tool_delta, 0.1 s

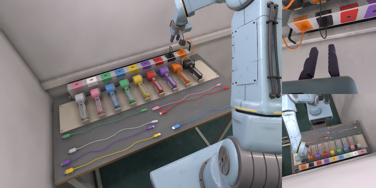R 136 437 783, -14 92 35, -92 0 -38, 25. Base. Camera 640, -6 73 68, 100 8 0

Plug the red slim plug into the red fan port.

R509491467494520492500
